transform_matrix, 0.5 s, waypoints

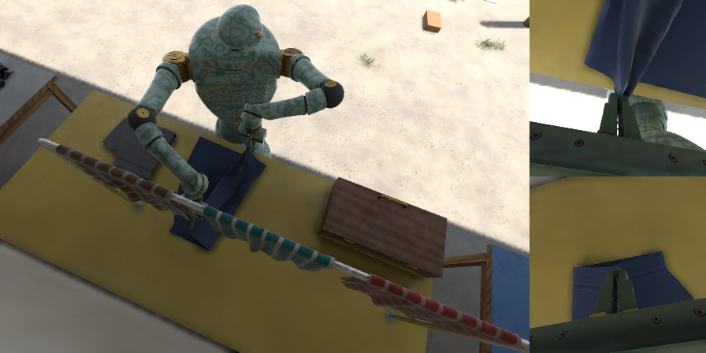R 720 -241 98, 51 -27 -82, -48 -88 -1, 5. L 395 43 138, 1 0 -100, -48 -87 -1, 4. Base. Camera 953 -28 1073, -39 11 -92, 12 99 6
right matrix: 0.715 -0.483 0.506 0.720 -0.402 -0.876 -0.267 -0.241 0.572 -0.012 -0.820 0.098; gripper: 0.005
left matrix: 0.875 -0.485 0.008 0.395 -0.485 -0.875 0.004 0.043 0.005 -0.008 -1.000 0.138; gripper: 0.004
base: 0.000 0.000 0.000

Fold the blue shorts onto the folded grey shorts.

right matrix: 0.714 -0.490 0.499 0.721 -0.405 -0.871 -0.277 -0.241 0.571 -0.005 -0.821 0.098; gripper: 0.000
left matrix: 0.874 -0.486 0.005 0.395 -0.486 -0.874 0.005 0.044 0.002 -0.007 -1.000 0.138; gripper: 0.001
base: -0.009 -0.011 0.000
